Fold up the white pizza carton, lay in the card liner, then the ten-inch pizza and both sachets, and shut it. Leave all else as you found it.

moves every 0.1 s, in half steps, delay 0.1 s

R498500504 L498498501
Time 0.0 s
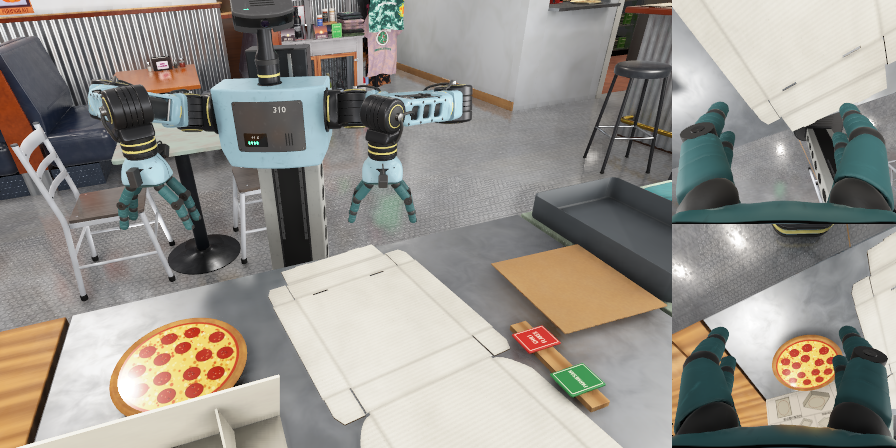C530 R409601434500600500600500492112t519434631i519566631m481566631r481434631e369558499 L520616458500600500400500508112t519566631i519434631m481434631r481566631e568573517

R498494501 L498494501
R498480501e503484497 L500480503e497482497
R498462501e503464497 L498462504e499462498
R498446504e502448499 L498446504e499446498
R498436504e504442499 L497436503e497442497
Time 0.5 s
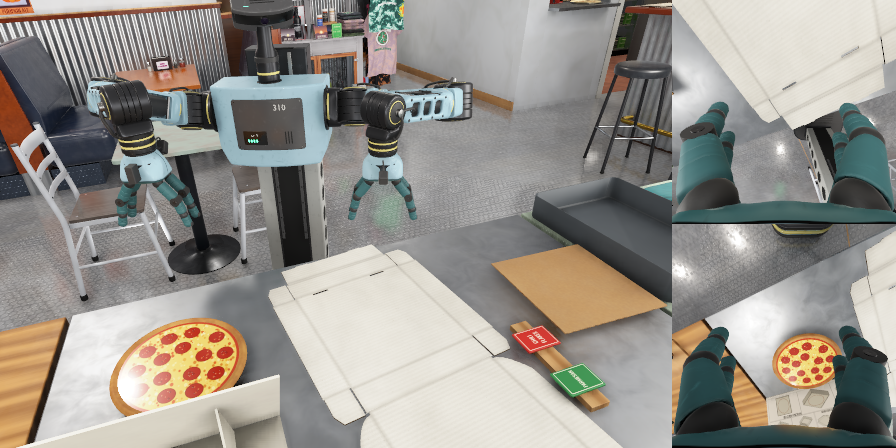C530 R409598434500600500600500492112t519434631i519566631m481566631r481434631e370555499 L520613458500600500400500508112t519566631i519434631m481434631r481566631e568570517

R498430504e507442499 L498430501e496440495
R500440503e504446499 L498438501e496444495
R500448503e502448499 L498446501e497446497
R498458504e499452498 L497458503e499450498
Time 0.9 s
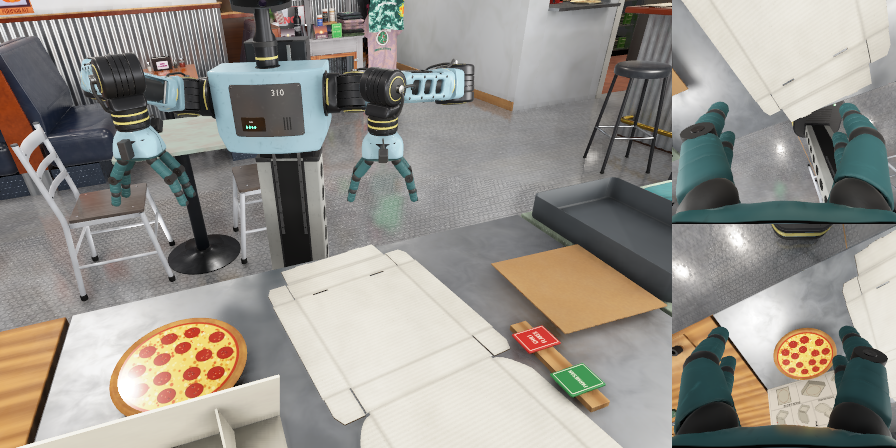C530 R409587434500600500600500492112t519434631i519566631m481566631r481434631e370545499 L520602458500600500400500508112t519566631i519434631m481434631r481566631e568560517

R497474503e499468498 L498474504e499464498
R497488503
L500496503
hold
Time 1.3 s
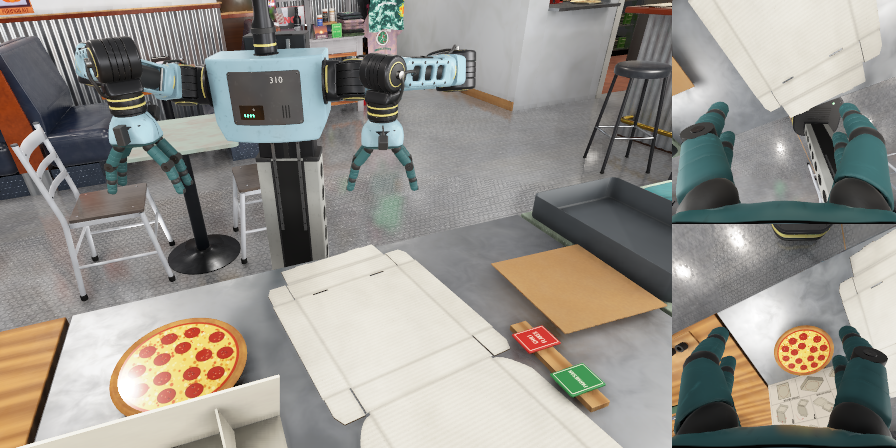C530 R409582434500600500600500492112t519434631i519566631m481566631r481434631e369538499 L520596458500600500400500508112t519566631i519434631m481434631r481566631e568553517

hold
hold
hold
B499502506
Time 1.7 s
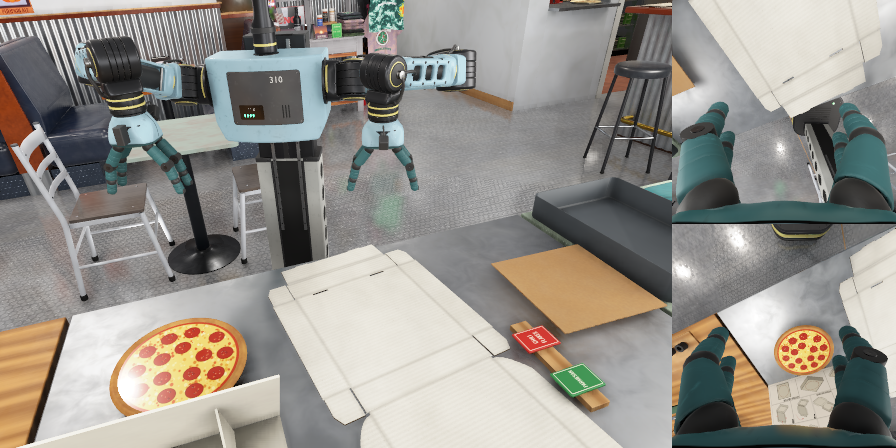C530 R409581434500600500600500492112t519434631i519566631m481566631r481434631e369538499 L520596458500600500400500508112t519566631i519434631m481434631r481566631e568553517

B498506520
B497510536
B496514549
B494517560
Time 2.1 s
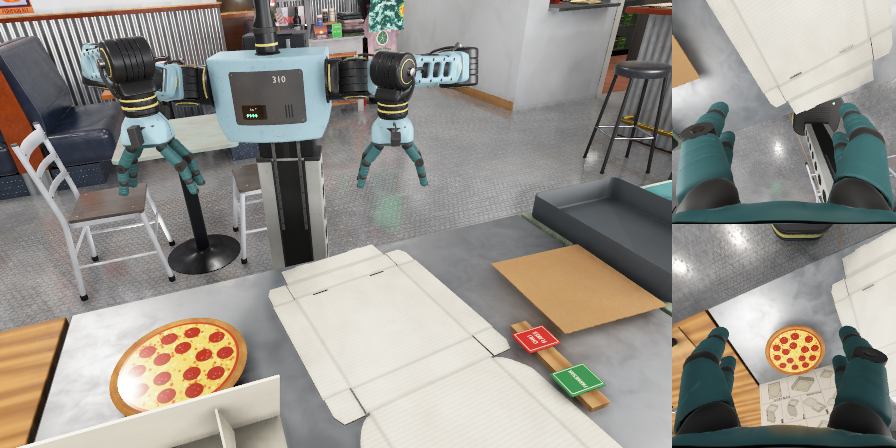C530 R418582432500600500600500498112t519434631i519566631m481566631r481434631e376538495 L528596463500600500400500502112t519566631i519434631m481434631r481566631e574553524

B493518566
B493518568
B494518565
B495517559
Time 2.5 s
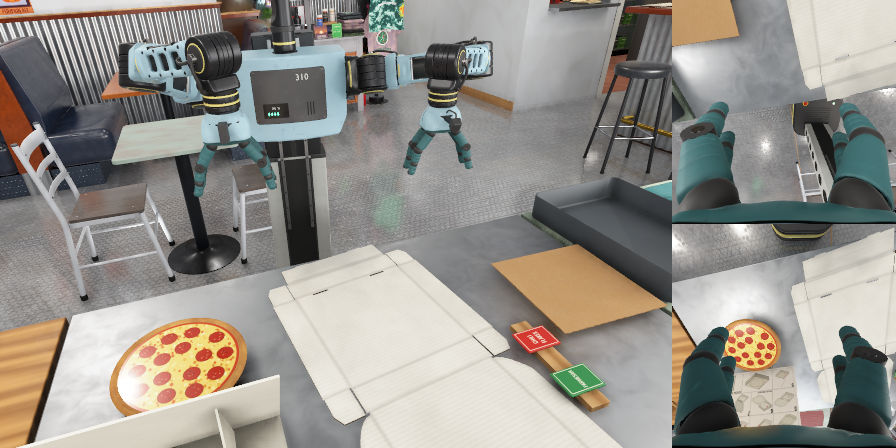C530 R455581431500600500599500517112t519434631i519566631m481566631r481434631e400538484 L557596483500600500402500483112t519566631i519434631m481434631r481566631e588553552

B495514549
B496510535
B498505519
L492496499
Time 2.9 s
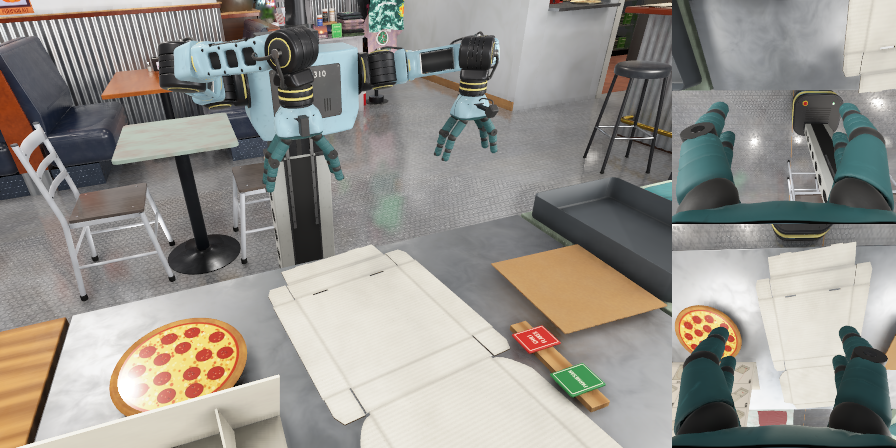C530 R483581436499600500595501532112t519434631i519566631m481566631r481434631e420538479 L576597502499600500405499468112t519566631i519434631m481434631r481566631e596553574

hold
hold
hold
hold
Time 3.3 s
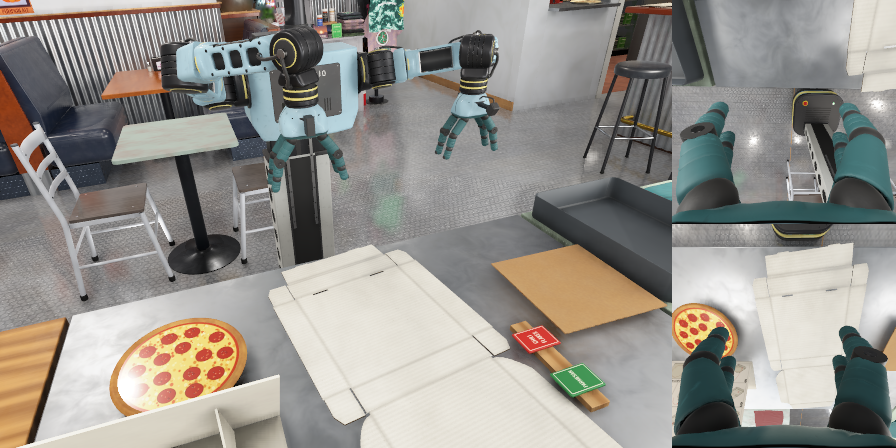C530 R483582435500600500594500533112t519434631i519566631m481566631r481434631e422538479 L576596502500600500406500467112t519566631i519434631m481434631r481566631e597553575

hold
hold
hold
hold
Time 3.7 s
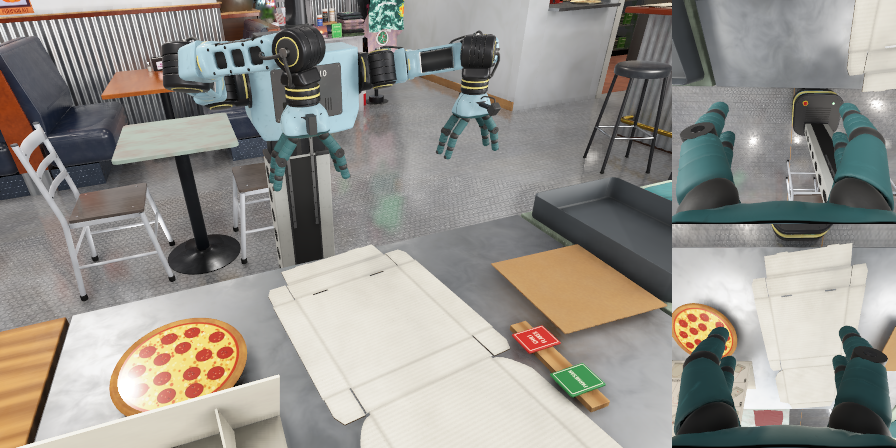C530 R484581436500600500594500533112t519434631i519566631m481566631r481434631e422538479 L576596503500600500406500467112t519566631i519434631m481434631r481566631e597553576

hold
hold
hold
L496502495497504500500
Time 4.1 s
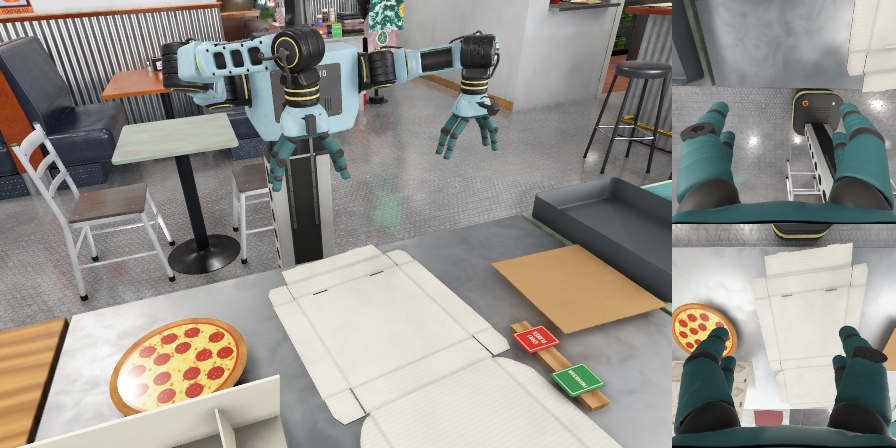C530 R484581436500600500594500533112t519434631i519566631m481566631r481434631e422538479 L576596503500600500406500467112t519566631i519434631m481434631r481566631e597553576

L492506485493510501500
L486512472486518502500
L480516459480526504500
L475520447471536504500e499500493
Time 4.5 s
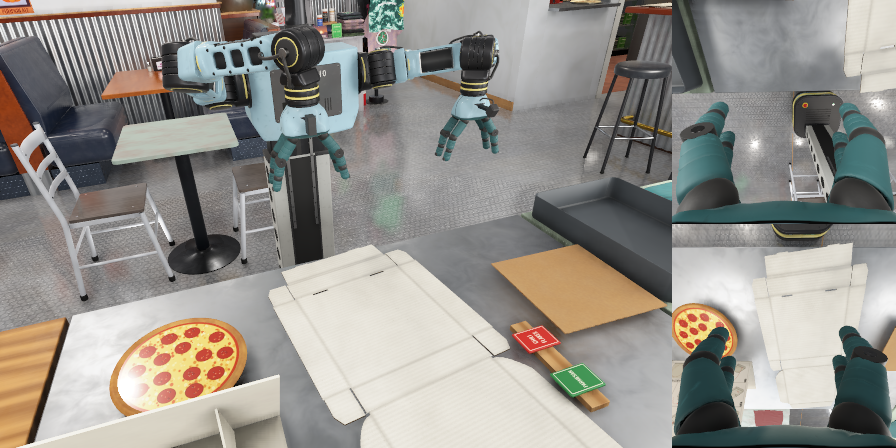C530 R484581436500600500594500533112t519434631i519566631m481566631r481434631e422538479 L575597500499600497404498472112t519566631i519434631m481434631r481566631e597554575

L470524436466544503500e499498493
L464524425457554500500e499504490
L455522415451562498500e499508487
L446518409442568495500e499510487
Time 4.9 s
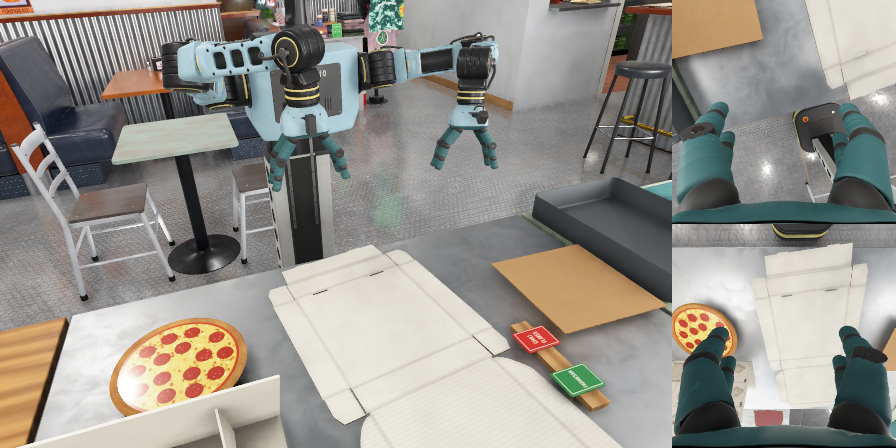C530 R484581436500600500594500533112t519434631i519566631m481566631r481434631e422538479 L571602489494598479400494497112t519566631i519434631m481434631r481566631e596554573

L438512405434574491500e499506490
L431506406427580487500e499506490
L422494408418584482500e498510486
L413484416408586474500e498510486
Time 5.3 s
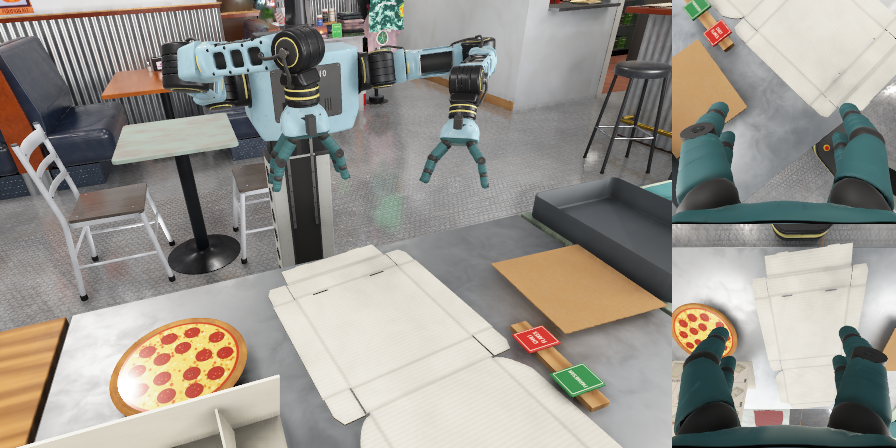C530 R484581436500600500594500533112t519434631i519566631m481566631r481434631e422538479 L561604472483586451409505540112t519566631i519434631m481434631r481566631e596555571

L408468426399586466500e499512487
L403450438387584456500e498516483
L398430454372584445500
L390408474353584429500
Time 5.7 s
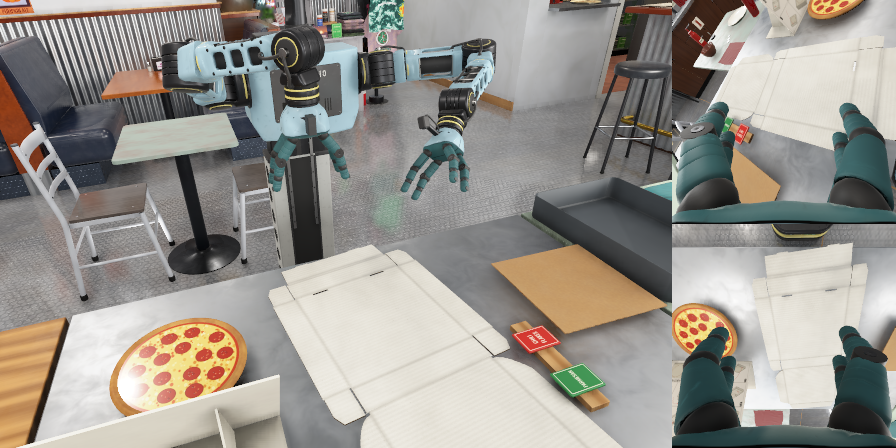C530 R484581436500600500594500533112t519434631i519566631m481566631r481434631e422538479 L546599457464554424443551564112t519566631i519434631m481434631r481566631e596556568

L379396502341586416500
L373406531339586410500
L373432558349586409500
L379468580360584413500e483506451
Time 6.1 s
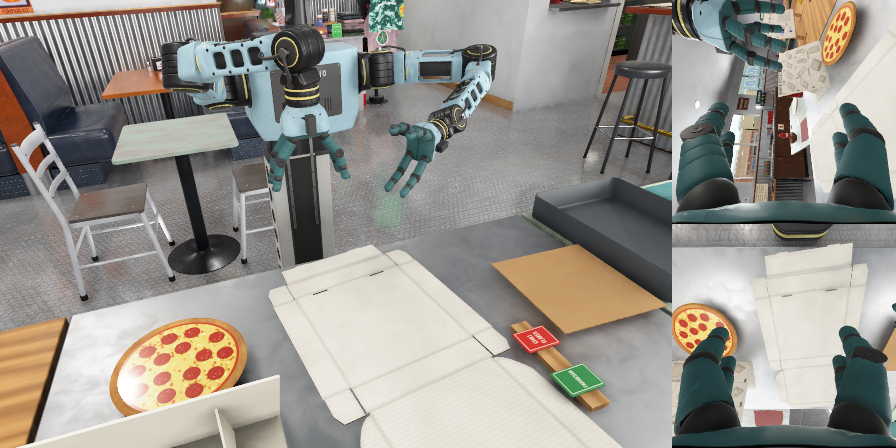C530 R484581436500600500594500533112t519434631i519566631m481566631r481434631e422538479 L526582454436506423504600505112t519566631i519434631m481434631r481566631e595559563

L387504596370586415500e482506452
L401536608378590415500e479508449
L422564614385594417500e478506450
L446584611395598419500e478502453
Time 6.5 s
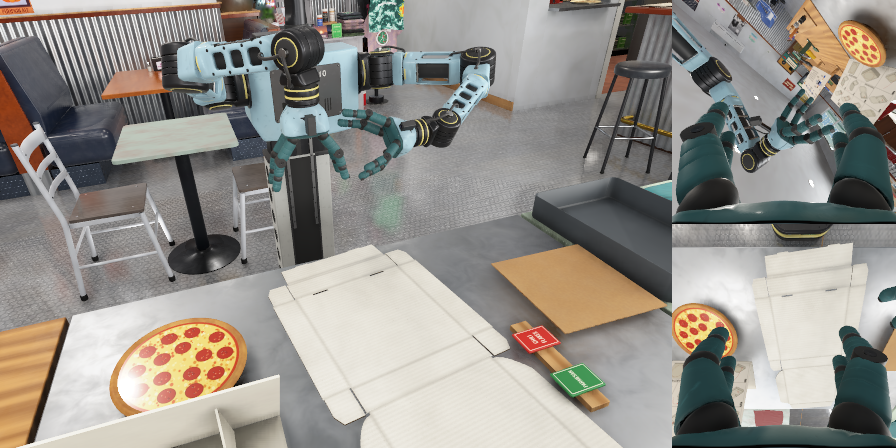C530 R484581436500600500594500533112t519434631i519566631m481566631r481434631e422538479 L505580470407501464529558424112t519566631i519434631m481434631r481566631e592560555

L472596602405598419500e476494455
L502600584413596419500e477494459
L527598561419590420500e477490462
L550590536429586422500e477488464
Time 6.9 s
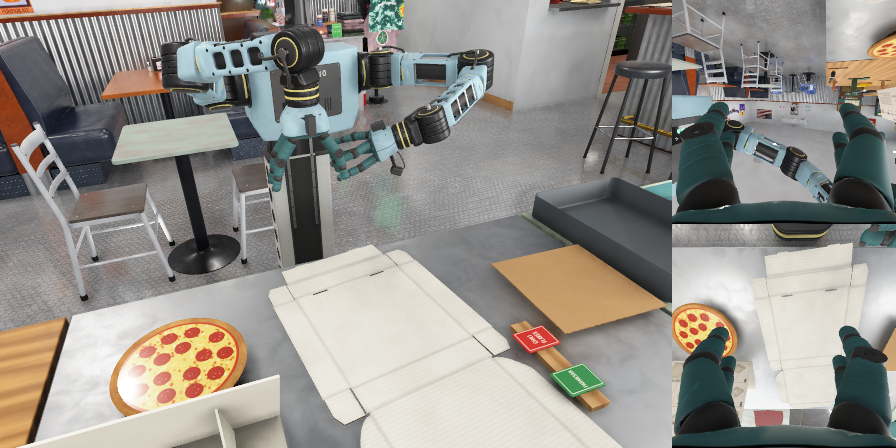C530 R484581436500600500594500533112t519434631i519566631m481566631r481434631e422538479 L499596489408539508490497401112t519566631i519434631m481434631r481566631e589560548

L564576513436578424500e475490463
L574560491443570425500e478486469
L577544475449560430500e478490469
L576528465456550435500e479488473
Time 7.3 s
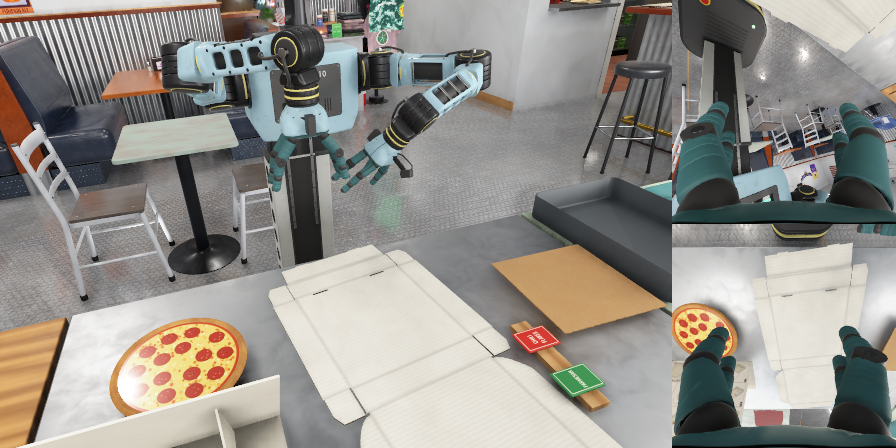C530 R484581436500600500594500533112t519434631i519566631m481566631r481434631e422538479 L509611493443579521439476425112t519566631i519434631m481434631r481566631e585559543

L571514462463542439500e482494476
L562502462468534445500e483490480
L552494465473528454500e485492483
L542490469478522463500e488494486
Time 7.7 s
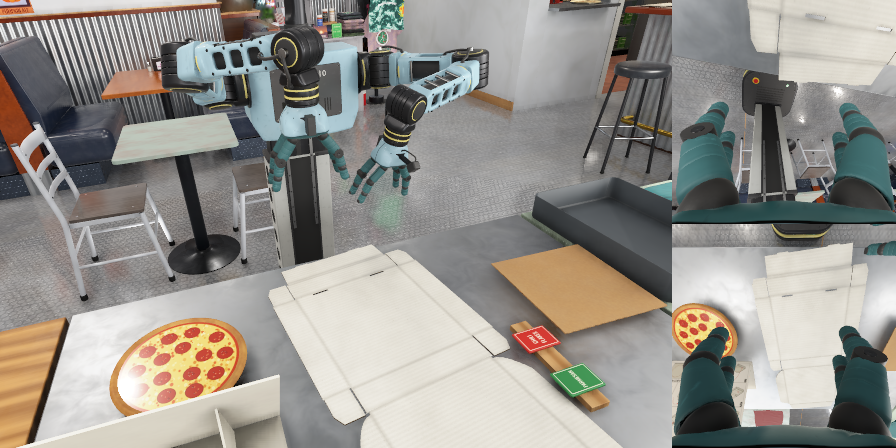C530 R484581436500600500594500533112t519434631i519566631m481566631r481434631e422538479 L523615486479597511415487449112t519566631i519434631m481434631r481566631e583557540

L531490475483516472500e491496489
L521492484488510481500e492496491
Le496498495
hold
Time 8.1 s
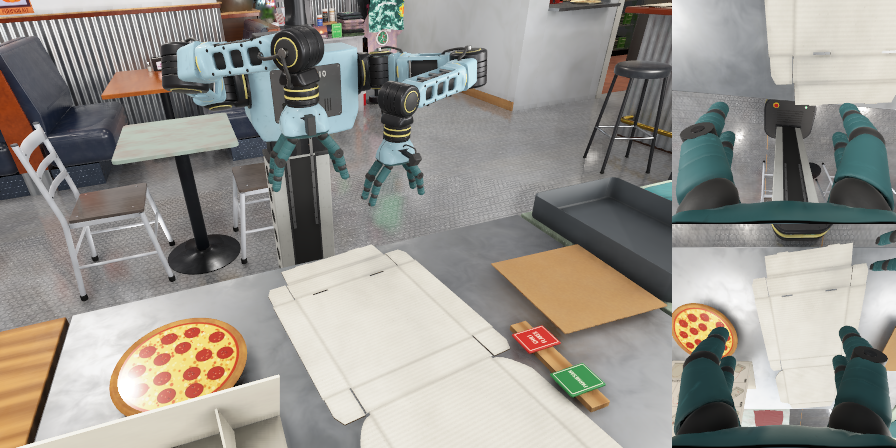C530 R484581436500600500594500533112t519434631i519566631m481566631r481434631e422538479 L529614481498600501409499460112t519566631i519434631m481434631r481566631e581556538

hold
hold
hold
hold
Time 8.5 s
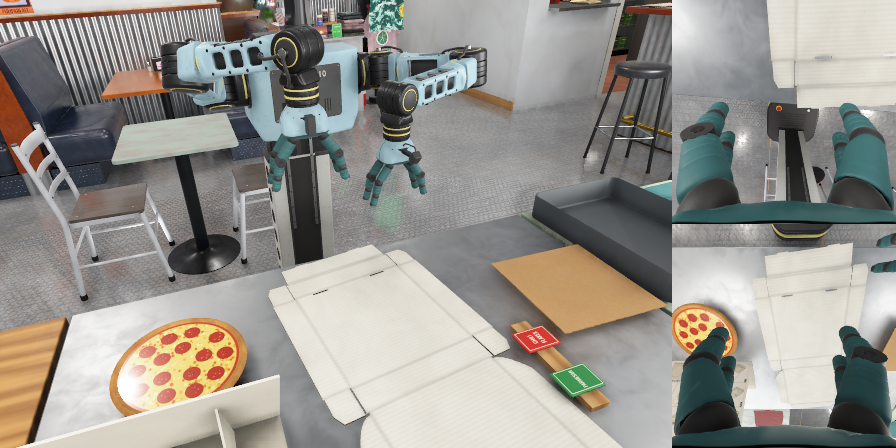C530 R484581436500600500594500533112t519434631i519566631m481566631r481434631e422538479 L530614481500600500408500460112t519566631i519434631m481434631r481566631e581556538

hold
hold
L498498504
R500500500497502500500
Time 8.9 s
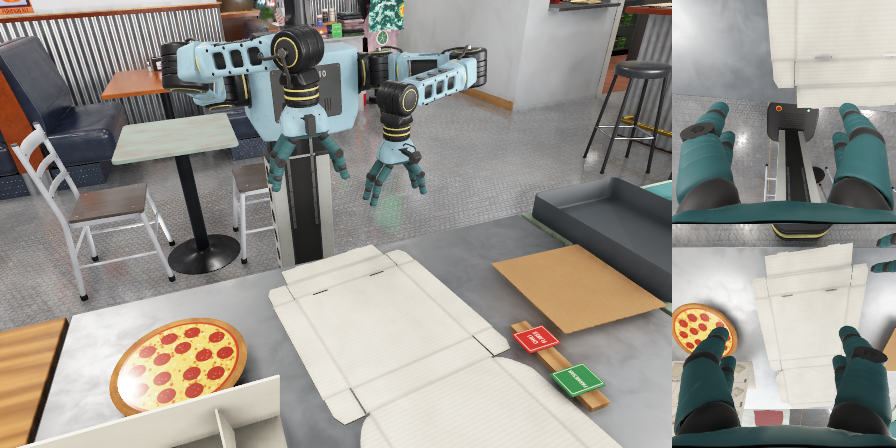C530 R484581436500600500594500533112t519434631i519566631m481566631r481434631e422538479 L530614481500600500408500460112t519566631i519434631m481434631r481566631e581556538

R506504498492506497500
R513508491485514492500e490512495
R522510486476520484500e484518490
R533508479469526474500e474528488
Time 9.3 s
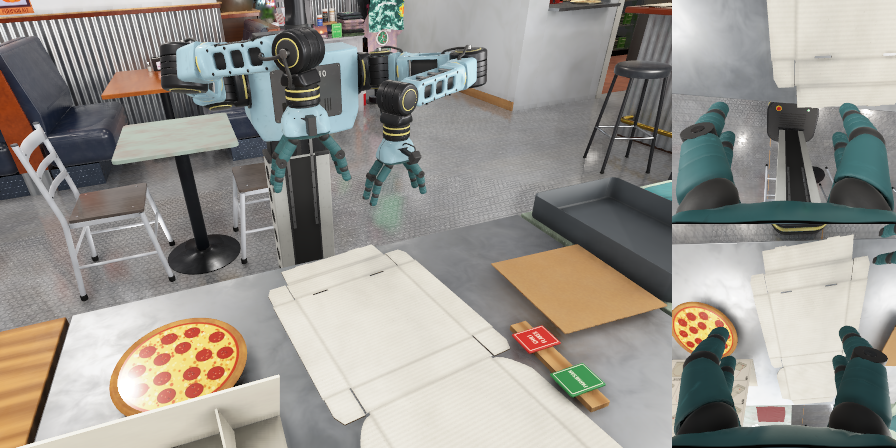C530 R485582435501600496596500530112t519434631i519566631m481566631r481434631e421539479 L530614481500600500408500460112t519566631i519434631m481434631r481566631e581556538

R544500477463532464500e467530489
R558482478458536449500e455536491 L498498501
R571456483451536432500e448538492
R577432491444528418500e444544493
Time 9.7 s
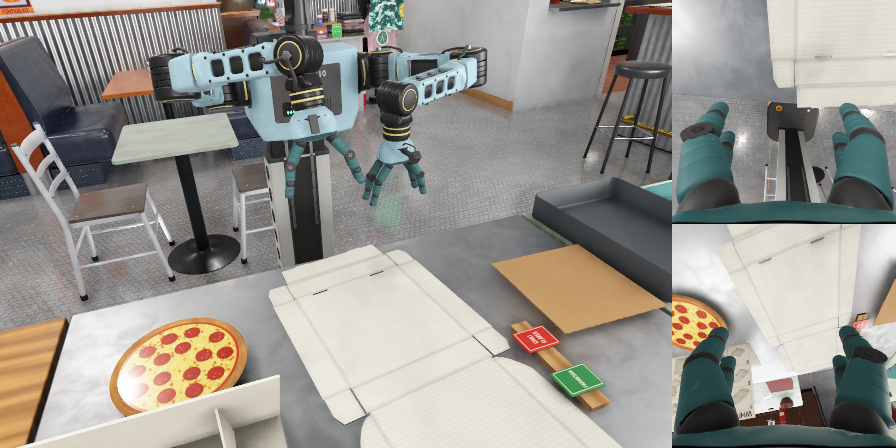C530 R493583430517595474598486513112t519434631i519566631m481566631r481434631e415543477 L530614481500600500408500460112t519566631i519434631m481434631r481566631e581556538

R578426498434502422500e444546496
R579442511419468441500e449542500
R582470527401438469500e459532502
R587482541392424483500e472530501
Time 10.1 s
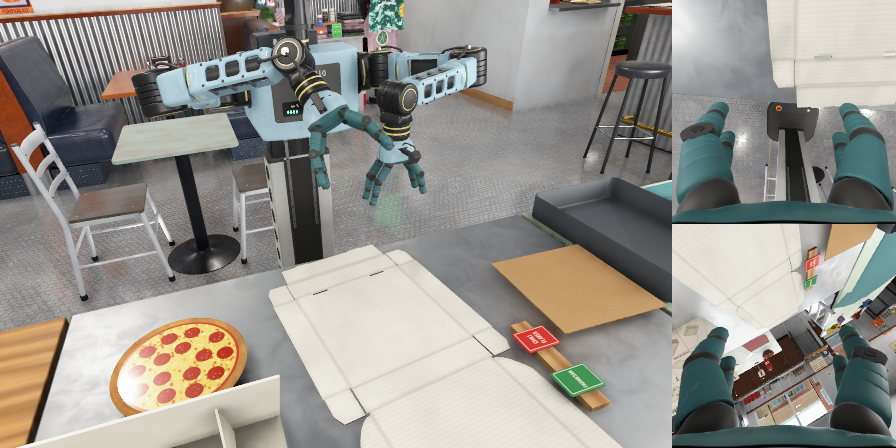C530 R507571427550564442585452521112t519434631i519566631m481566631r481434631e406550477 L530614481500600500408500460112t519566631i519434631m481434631r481566631e581556538

R587472551396418482500e477524501
R577460557409414476500e484522500
R558468566425410478500e487520501
R533500580440406492500
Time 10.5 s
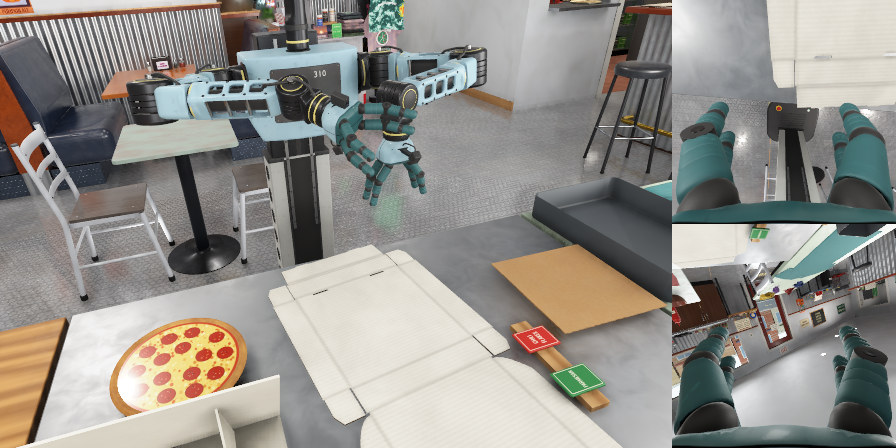C530 R523565434582520447557474578112t519434631i519566631m481566631r481434631e402554477 L530614481500600500408500460112t519566631i519434631m481434631r481566631e581556538

R507550590449406515500e490516501
R477596595458406537500e489512502
R442638591463412561500e487504503
R403660577468422582500e487500503
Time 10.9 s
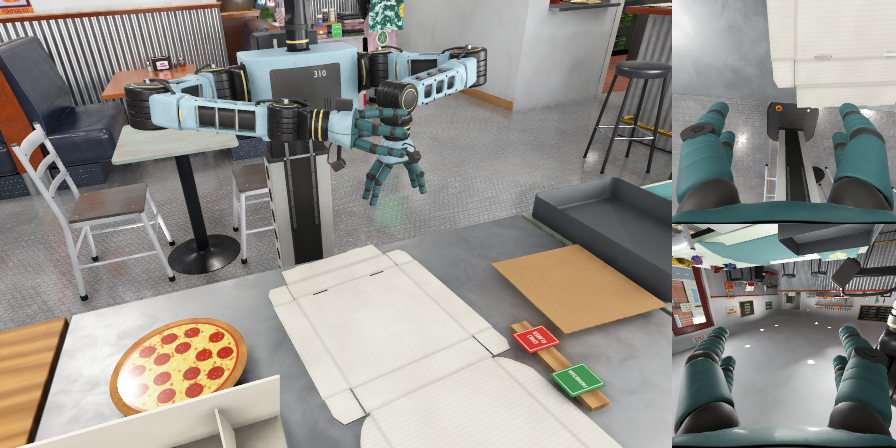C530 R527569449599512494506504600112t519434631i519566631m481566631r481434631e400556477 L530614481500600500408500460112t519566631i519434631m481434631r481566631e581556538

R369660554471436597500e484488506
R343648524473454606500e483484507
R326626490472472607500e481482509
R321602466472486604500e485482508
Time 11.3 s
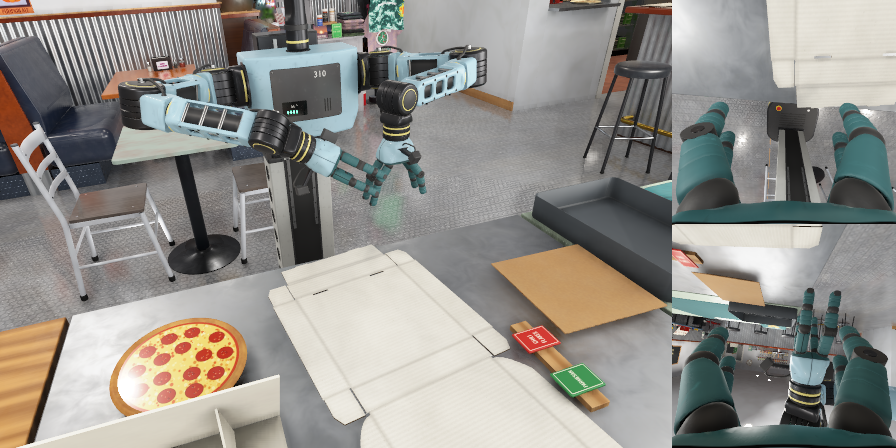C530 R507597461576560524461512591112t519434631i519566631m481566631r481434631e395555479 L530614481500600500408500460112t519566631i519434631m481434631r481566631e581556538

R328574449471498597500e490484506
R342546444470508587500e495486504
R363524447472512575500e495488504
R387510456476514561500e497490503
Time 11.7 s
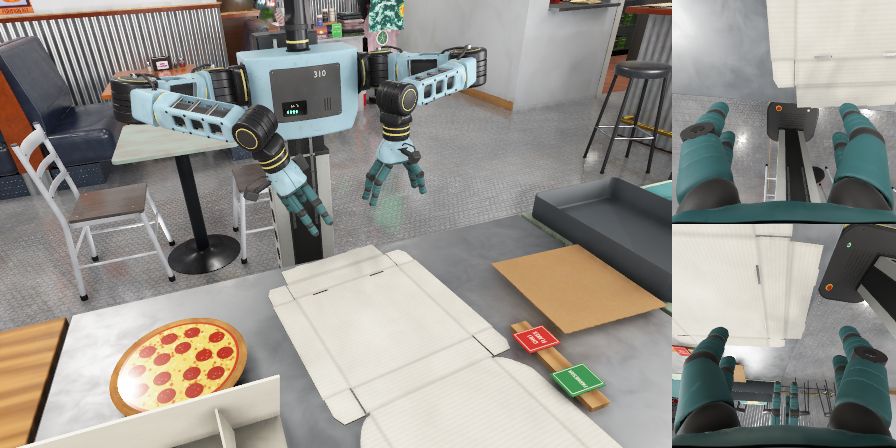C530 R476613453531594514454502589112t519434631i519566631m481566631r481434631e391553481 L530614481500600500408500460112t519566631i519434631m481434631r481566631e581556538

R414502466480512544500e497492503
R446498478487508530500
R472498490
hold
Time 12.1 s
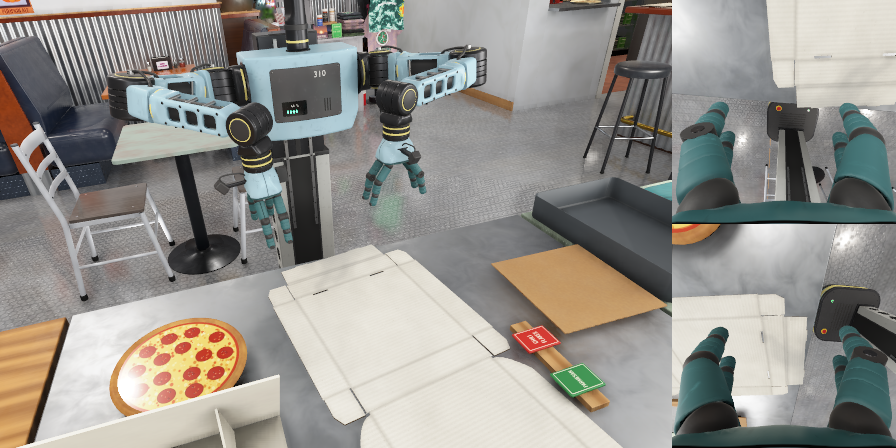C530 R459614446503600501460500592112t519434631i519566631m481566631r481434631e390551481 L530614481500600500408500460112t519566631i519434631m481434631r481566631e581556538

R497498500
hold
hold
hold
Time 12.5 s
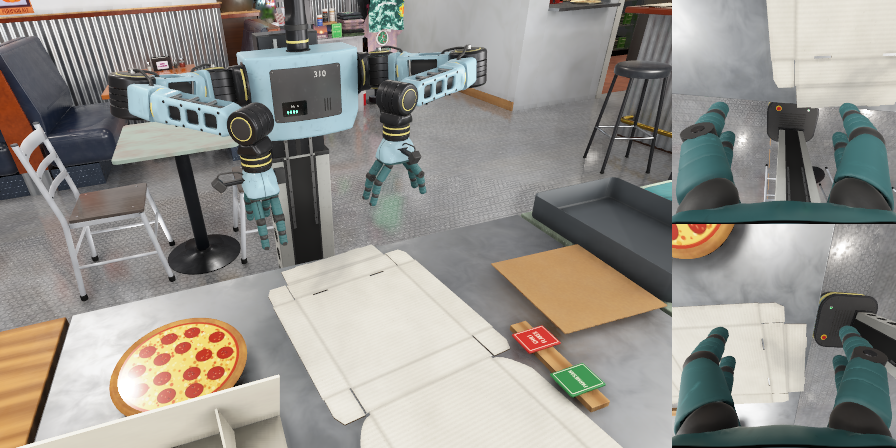C530 R458614446500600500460500592112t519434631i519566631m481566631r481434631e390551481 L530614481500600500408500460112t519566631i519434631m481434631r481566631e581556538

hold
R498498504
hold
hold
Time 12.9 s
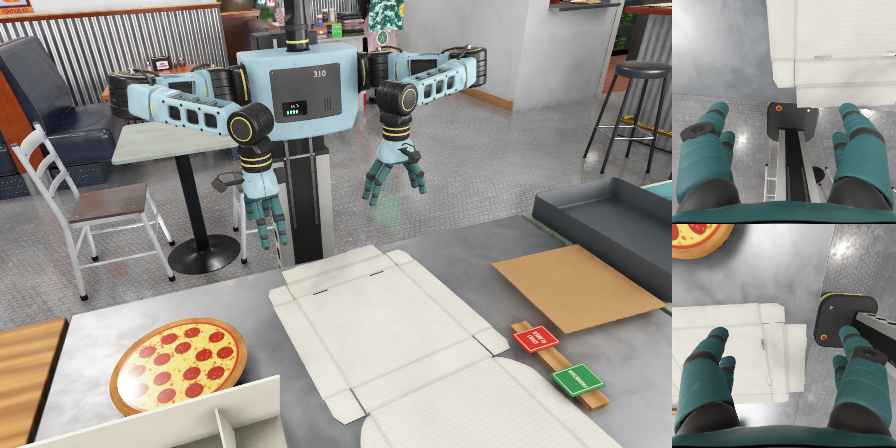C530 R458614446500600500460500592112t519434631i519566631m481566631r481434631e390551481 L530614481500600500408500460112t519566631i519434631m481434631r481566631e581556538

R500498503
hold
hold
R514506498t500502501i500497501m500497501r500504501 L498510489t500498501i500504501m500504501r500496501
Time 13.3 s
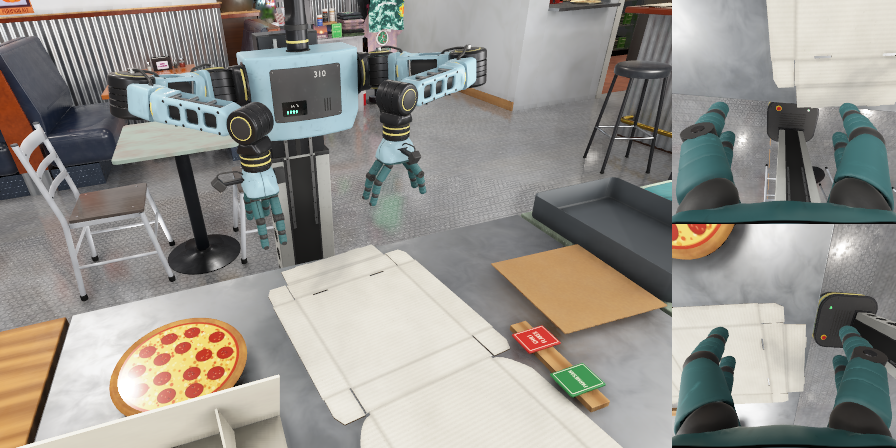C530 R458614446500600500460500592112t519434631i519566631m481566631r481434631e390551481 L530614481500600500408500460112t519566631i519434631m481434631r481566631e581556538

R526514493t500509503i500487504m500487504r500514504 L497518476t500491503i500514504m500513504r500486504
R535520491t500505500i500495500m500495500r500505500 L497526466t500495500i500505500m500505500r500495500
R537522491t500502499r500502499 L498528462i500502499m500502499r500498499
R537520491t500500498i500501498m500501498r500499498 L497528463t500500498i500499498m500499498r500501498
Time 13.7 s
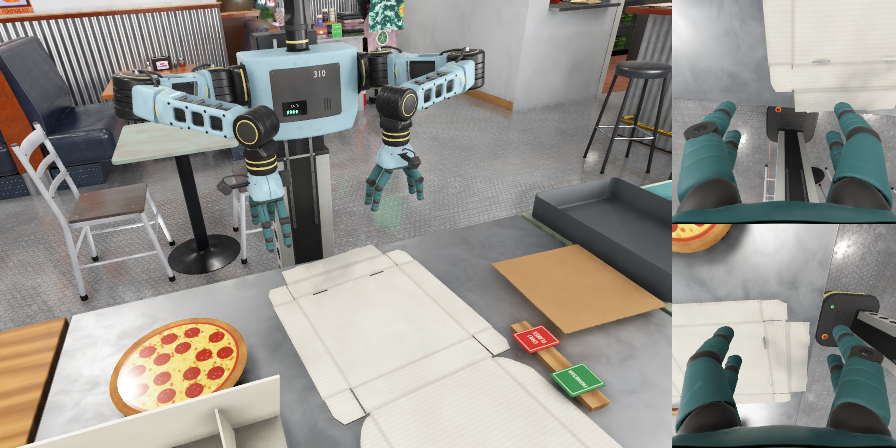C530 R461616445500600500460499592102t519440633i519558633m481558633r481442633e394552480 L529616477500600501408500460101t519560633i519442633m481442633r481558633e579557536

R537520491t500503499i500499499m500499499r500501499 L495526464t500497499i500501499m500501499r500498499
R537520491i500497499m500497499r500503499 L495526464t500496499i500503499m500503499r500497499
R537522491t500505500i500496500m500496500r500504500 L495528464t500495500i500504500m500504500r500496500
R536522490t500505500i500496500m500496500r500504500 L495528464t500495500i500504500m500504500r500496500
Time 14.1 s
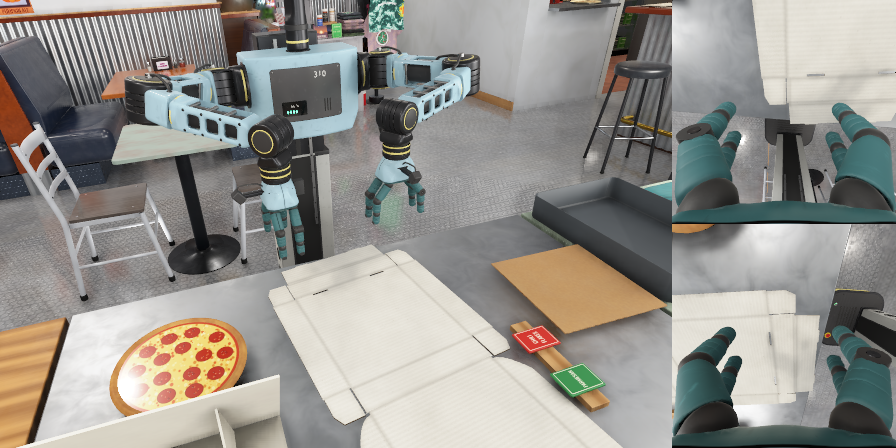C530 R468620443499600501460499592100t519442631i519558631m481558631r481442631e401553477 L529621471500600501408500460099t519557631i519442631m481442631r481557631e575560531

R536522490t500505500i500496500m500496500r500505500 L498528464t500494500i500505500m500505500r500495500
R536520490t500505500i500496500m500496500 L498528464t500495500
R537520491t500505500i500496500m500496500r500504500 L497530466t500495500i500504500m500504500r500496500
R536522490t500505500i500496500m500496500r500504500 L497530466t500495500i500504500m500504500r500496500
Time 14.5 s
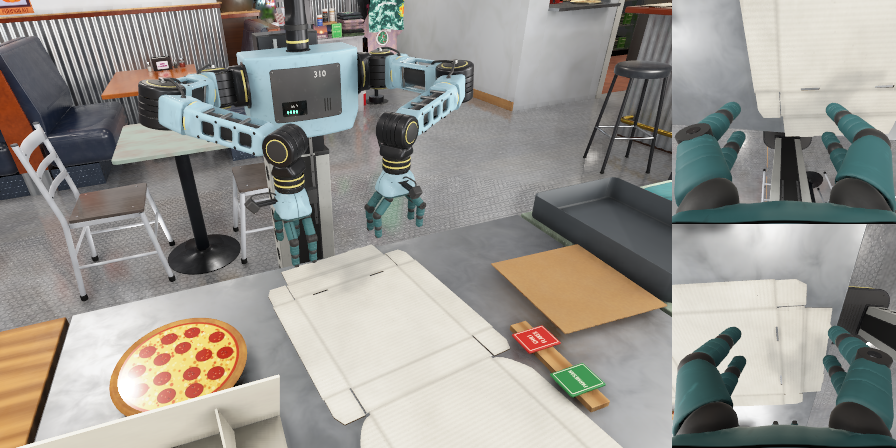C530 R474624440499600501460499592089t519448631i519554631m481554631r481447631e408555476 L528627464500600501408500460087t519551631i519447631m481447631r481552631e570562527

R536522490t500505500i500490500m500490500r500504500 L498532467t500495500i500505500m500504500r500495500
R535524488t500505500i500496500m500496500r500504500 L501532467t500495500m500504500r500495500
R535524488t500505500i500491500m500491500r500510500 L502534469t500495500i500505500m500510500r500495500
R532526488t500505500i500496500m500496500r500505500 L502534472t500495500i500505500m500505500r500495500
